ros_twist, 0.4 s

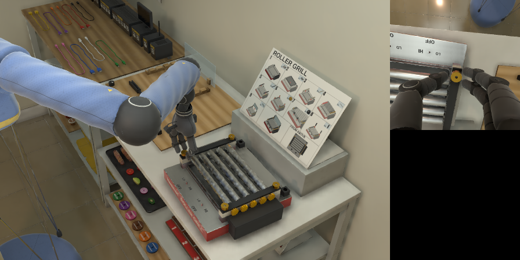R 617 -513 1020, 1 1 -100, 9 100 1, 29, tips 0 -27 176, 15 25 178, -15 25 178. Base. Camera -150 -1535 2160, 48 61 -63, 78 -62 0

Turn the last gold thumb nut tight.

twist: {linear: {x: 0.006, y: 0.002, z: 0.000}, angular: {x: 0.00, y: 0.00, z: 1.80}}
gripper: {position: 0.029}
thumb: {thumb_x: 0.000, thumb_y: 0.000, thumb_z: 0.000}
index: {index_x: 0.000, index_y: 0.000, index_z: 0.000}
middle: {middle_x: 0.000, middle_y: 0.000, middle_z: 0.000}
cmd_vel: {linear: {x: 0.000, y: 0.000}, angular: {z: 0.000}}
